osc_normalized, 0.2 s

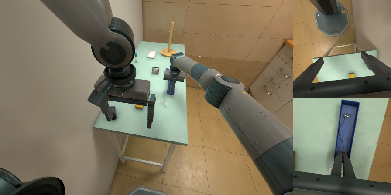R 796 -36 870, 4 1 -100, 0 -100 -1, 5. L 344 115 1139, 0 0 -100, 0 100 0, 128. Camera 134 16 1497, 66 13 -74, 19 -98 0

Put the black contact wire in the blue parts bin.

[0.003, 0.002, 0.003, 0.010, 0.012, 0.000, 0.69, 0.000, 0.000, 0.000, 0.000, 0.000, 0.000, -1.00]
